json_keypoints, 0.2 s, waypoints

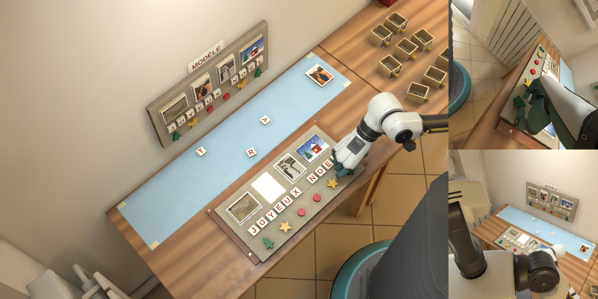R 313 -242 24, 6 -9 -99, 62 79 -4, 12, tips 18 28 107, 18 66 108, 7 44 73, -10 40 65, -22 39 57. Base. Camera 454 399 1298, 15 -45 -88, -98 -16 -8
{"arm": {"points": [305.1, -230.3, 143.0, 302.7, -254.3, 24.4, 322.5, -229.0, 23.2], "thumb": [17.9, 27.6, 106.8], "index": [17.6, 65.8, 107.7], "middle": [6.6, 43.7, 73.3], "ring": [-9.9, 40.3, 64.6], "little": [-21.5, 39.4, 57.1]}, "base": [0.0, 0.0, 0.000]}

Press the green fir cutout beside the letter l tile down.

{"arm": {"points": [298.6, -235.7, 143.9, 293.2, -263.5, 26.2, 313.1, -238.0, 23.7], "thumb": [17.8, 26.9, 107.7], "middle": [6.6, 43.8, 73.8], "ring": [-9.9, 40.4, 65.8], "little": [-21.5, 39.4, 59.0]}, "base": [0.1, 0.1, 0.000]}
